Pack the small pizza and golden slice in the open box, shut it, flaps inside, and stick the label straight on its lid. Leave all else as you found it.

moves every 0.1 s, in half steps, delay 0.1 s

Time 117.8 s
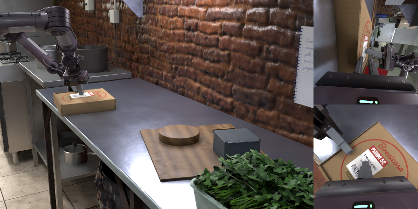C516 R407617710511588547598499479000e408523610 L399614721542520411508402482015e308544769

hold
hold
hold
R492500494
R488494493
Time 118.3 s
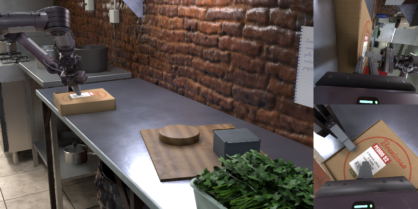C516 R405617709511588546598499479000e408523609 L399614721542520411508402482015e308544769

R481492494
R473492493
R473500493
R478506495
R486510496
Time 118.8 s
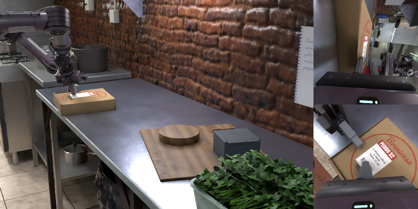C516 R399616707510588546598500480000e408522609 L399614721542520411508402482015e308544769

R496508498
R501506498
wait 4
R503506499
R511506500
R518506504
